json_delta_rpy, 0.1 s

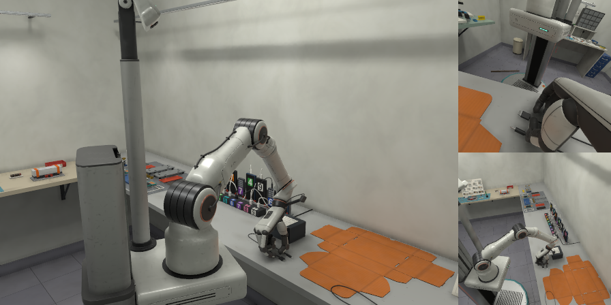R 473 257 786, 12 -31 -94, -98 -19 -6, 2, tips 24 49 154, 26 84 157, 8 62 105, -14 57 93, -30 56 85. Base. Camera -173 -920 1538, 34 91 -24, 94 -35 -1

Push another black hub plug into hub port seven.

{"arm": {"position": {"x": -0.5, "y": -0.1, "z": -2.3}}}
